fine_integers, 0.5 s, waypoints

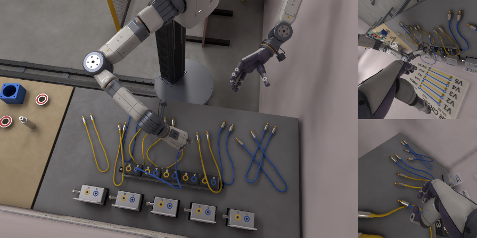R 433 -517 68, 2 4 -100, 91 41 4, 11, tips 17 29 106, 18 66 107, 6 43 74, -10 40 66, -21 39 60. L 540 -250 330, 55 -84 2, 71 48 52, 96, tips 15 12 123, 21 -106 124, 4 -106 125, -13 -107 122, -28 -104 102. Base. Camera 680 -779 1184, -27 28 -92, 74 67 -1
43325,-51713,6798,-16999,-26385,-723,1081,1741,2851,10609,1758,6559,10738,644,4306,7391,-959,3979,6603,-2148,3920,5954,53998,-25037,33009,10870,11195,-3455,9600,1504,1205,12307,2111,-10570,12422,395,-10624,12529,-1255,-10687,12156,-2815,-10441,10220,0,0,0

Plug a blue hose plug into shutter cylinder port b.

43392,-51345,3853,-16963,-26269,-879,1051,1711,2816,10613,1729,6515,10766,568,4319,7471,-963,4077,6625,-2150,3907,6006,53976,-25082,33035,10873,11187,-3464,9600,1502,1197,12309,2111,-10565,12424,395,-10619,12530,-1256,-10691,12154,-2815,-10438,10222,-4,2,-1
